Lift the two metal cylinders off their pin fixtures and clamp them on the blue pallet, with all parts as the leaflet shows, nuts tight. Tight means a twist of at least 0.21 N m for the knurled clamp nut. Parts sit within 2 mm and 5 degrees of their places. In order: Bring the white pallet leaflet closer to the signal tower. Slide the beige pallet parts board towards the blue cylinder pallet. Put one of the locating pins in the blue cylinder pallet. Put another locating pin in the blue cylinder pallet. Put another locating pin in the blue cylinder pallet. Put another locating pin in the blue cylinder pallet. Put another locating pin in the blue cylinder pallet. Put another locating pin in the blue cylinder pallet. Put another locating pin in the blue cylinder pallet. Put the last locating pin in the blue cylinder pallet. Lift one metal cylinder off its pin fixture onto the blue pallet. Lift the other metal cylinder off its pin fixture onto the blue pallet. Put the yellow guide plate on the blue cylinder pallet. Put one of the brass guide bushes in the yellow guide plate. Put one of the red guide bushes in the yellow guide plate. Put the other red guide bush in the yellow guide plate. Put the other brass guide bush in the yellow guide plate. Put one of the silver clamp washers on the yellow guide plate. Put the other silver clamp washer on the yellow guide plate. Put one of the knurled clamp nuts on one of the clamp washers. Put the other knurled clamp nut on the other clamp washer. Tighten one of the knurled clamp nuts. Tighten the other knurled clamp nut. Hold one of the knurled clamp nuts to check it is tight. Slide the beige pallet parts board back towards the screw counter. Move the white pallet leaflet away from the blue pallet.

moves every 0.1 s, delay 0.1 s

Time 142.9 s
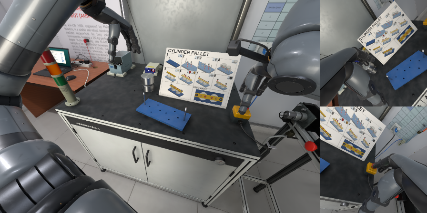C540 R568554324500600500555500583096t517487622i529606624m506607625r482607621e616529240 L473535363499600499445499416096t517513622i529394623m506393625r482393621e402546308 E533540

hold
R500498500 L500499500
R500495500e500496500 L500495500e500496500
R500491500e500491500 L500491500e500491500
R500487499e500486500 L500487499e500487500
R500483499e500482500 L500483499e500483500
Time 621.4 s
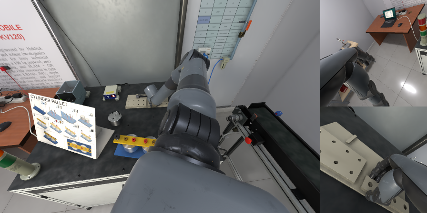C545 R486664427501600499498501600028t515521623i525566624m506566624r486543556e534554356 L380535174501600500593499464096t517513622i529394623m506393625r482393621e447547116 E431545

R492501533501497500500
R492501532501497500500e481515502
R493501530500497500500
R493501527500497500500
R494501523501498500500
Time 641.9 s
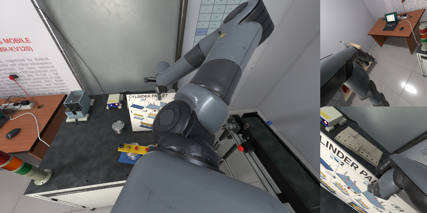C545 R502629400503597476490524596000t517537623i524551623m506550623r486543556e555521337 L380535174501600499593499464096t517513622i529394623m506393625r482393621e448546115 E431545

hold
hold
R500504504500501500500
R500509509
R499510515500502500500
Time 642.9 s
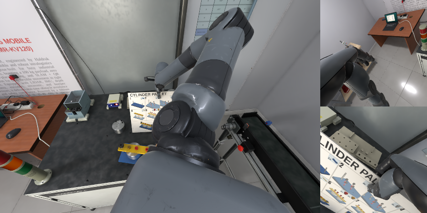C545 R501634410501597475493525597000t516537623i524551623m506551623r486543556e549525343 L380535174501600500593499464096t517513622i529394623m506393625r482393621e448547116 E431545

R500504508
R500503506501501500500
R501504505
R501505506
hold
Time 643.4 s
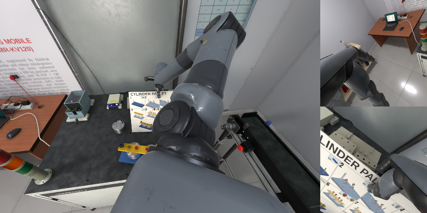C545 R501636414501597476494524597000t516537623i524551623m506551623r486543556e547528347 L380535174501600500593499464096t517513622i529394623m506393625r482393621e448546117 E431545

hold
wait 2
R501506502t502518493i499491496m500493496
Rt501506498i500497499m500498499
Rt500499500i500501500m500501500
R501505502i500502500m500502500
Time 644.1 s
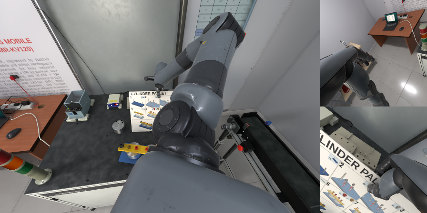C545 R501636415501597476494524597000t516536623i524551623m506550623r486543556e546528347 L380535174501600500593499464096t517513622i529394623m506393625r482393621e448546117 E431545

R501504502t500499500i500503500m500503500
R501501502t500500499i500503500m500503500
R501498502t500497500i501507501m500508501r500499502
R501495504t501491499i501513501m500514501r500499505
R500490506t501484500i501515501m500516501r500499505
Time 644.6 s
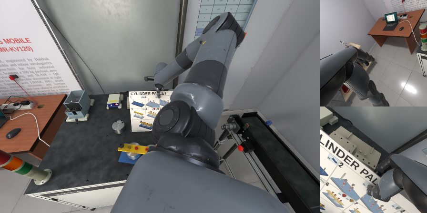C545 R501636415501597476494524597007t516531623i524555623m506555623r486543557e546528346 L380535174501600500593499464096t517513622i529394623m506393625r482393621e448546116 E431545

R499485507t501482500i502517501m500517501r500499505
R499481508t500489500i501515500m500515500r500499505
R499480509i501510500m500510500r500499504
R499482509r500499503
R500486507
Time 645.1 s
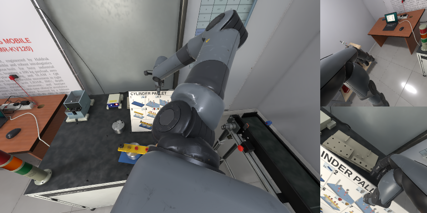C545 R501628418501597476494524597049t517513623i526578624m506579624r487541565e548526345 L380535174501600499593499464096t517513622i529394623m506393625r482393621e448546116 E431545

R500493504
Rt500501500r500500501
R499500500
hold
hold
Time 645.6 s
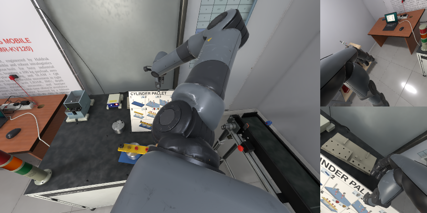C545 R501625420501597476494524597050t517513623i527579624m506580624r487540567e548526345 L380535174501600499593499464096t517513622i529394623m506393625r482393621e448546116 E431545

hold
R500494500t500494500i501506500m500505500
R501486500t500490500i501511500m500510500
R501477499
R500468497e512495490
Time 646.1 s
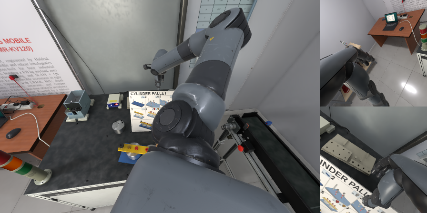C545 R501621420501597476494524597063t517507623i527587624m506587624r487540567e549525344 L380535174501600499593499464096t517513622i529394623m506393625r482393621e448546115 E431545

R500458492500500499500i500501500e517494485
R501451486
R503451478
R504458473
R503472474
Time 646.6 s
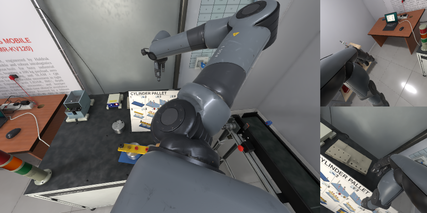C545 R502597413501597476494524597070t517504623i527590624m506590624r487540567e558521334 L380535174501600499593499464096t517513622i529394623m506393625r482393621e448546115 E431545

R502486479
R500495489
R500500497
hold
hold
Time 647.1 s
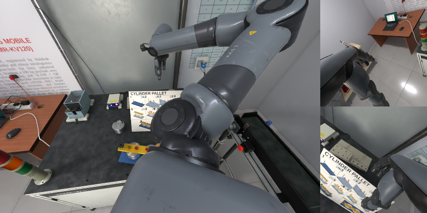C545 R502592405502597476494524597070t517504623i527590624m506590624r487540567e563518328 L380535174501600499593499464096t517513622i529394623m506393625r482393621e448546116 E431545

hold
hold
hold
hold
hold
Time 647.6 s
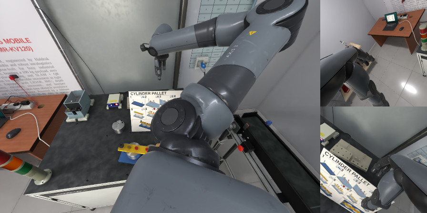C545 R502592406502597476494525597070t517504623i527590624m506590624r487540567e563518328 L380535174501600500593499464096t517513622i529394623m506393625r482393621e448546116 E431545

hold
hold
hold
hold
hold
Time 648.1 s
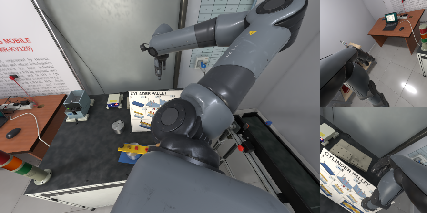C545 R502592405502597475494525597070t517504623i527590624m506590624r487540567e563518328 L380535174501600499593499464096t517513622i529394623m506393625r482393621e448546116 E431545

hold
hold
hold
hold
hold
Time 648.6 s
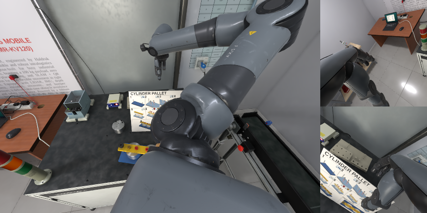C545 R502592406502597476494525597070t517504623i527590624m506590624r487540567e563518328 L380535174501600500593499464096t517513622i529394623m506393625r482393621e448546116 E431545

done
